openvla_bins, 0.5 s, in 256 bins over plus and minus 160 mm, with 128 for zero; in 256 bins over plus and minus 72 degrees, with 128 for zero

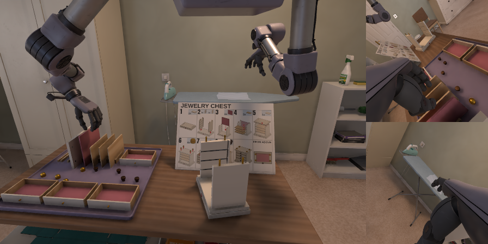R 374 -252 1062, 7 89 45, -16 -43 89, 96, tips 15 -37 107, 29 132 104, 5 133 105, -19 133 102, -45 125 81. L -408 25 894, 4 94 35, -96 -7 28, 24, tips 15 -27 124, 22 -67 125, 5 -66 125, -13 -67 122, -32 -67 109. Base. Camera 1329, -2 -94 -35

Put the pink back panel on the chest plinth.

128 128 128 128 128 128 255 128 128 128 128 128 128 128 128 128 128 128 128 128 128 128 128 128 128 128 128 128 65 128 128 128 128 128 128 128 128 128 128 128 128 128 128 128 142 159 122
